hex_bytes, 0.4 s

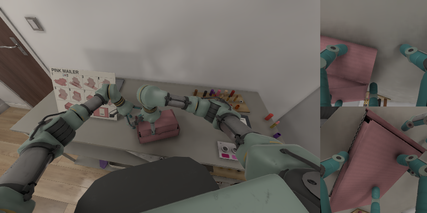R -48 558 368, -3 99 13, -23 -13 96, 93, tips 0 -57 147, 44 30 147, -43 31 147. L -149 623 442, 42 91 -5, -73 37 58, 105, tips 0 60 147, 52 -30 147, -53 -31 147. Base. Head -13 49. Camera 666, 0 75 66, 100 0 0

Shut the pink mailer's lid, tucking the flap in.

7F577689289E7ED8004558008008008407E17F07C97FA7FD800800800800800800428800800800800800800800800800800800800800800
